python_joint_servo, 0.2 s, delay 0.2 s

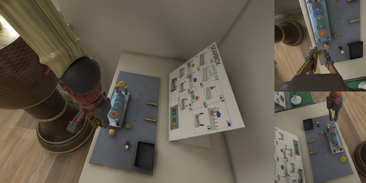R joints 26 27 38 85 0 30 -101, 538 -244 119, -1 1 -100, 97 -26 -1, 20. Torso joints 351. Base. Camera 661 -419 606, 0 57 -82, 99 8 6
arm.servo_j([0.451, 0.468, 0.671, 1.486, 0.008, 0.523, -1.765])
arm.gripper.move(0.020)
torso.move(0.351)
base.move(0.000, 0.000, 0.000)

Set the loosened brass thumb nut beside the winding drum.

arm.servo_j([0.471, 0.579, 0.699, 1.419, -0.006, 0.446, -1.259])
arm.gripper.move(0.014)
